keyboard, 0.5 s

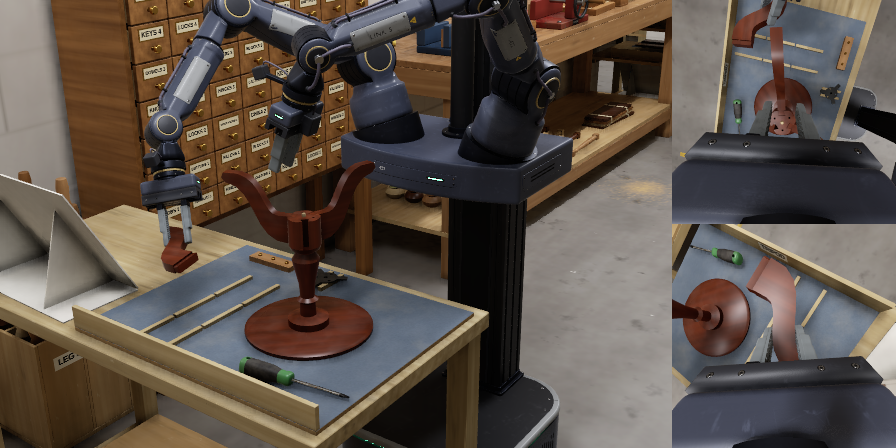R -333 676 1643, 13 85 -52, -99 16 2, 31. L -115 504 1582, -30 94 14, 50 3 86, 33. Base. Camera 848, -1 37 93, 100 3 0

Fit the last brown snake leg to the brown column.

R> d67 r105 w84 i10 e36 l13 x31 L> d9 r42 w33 k6 e37 j23 z3
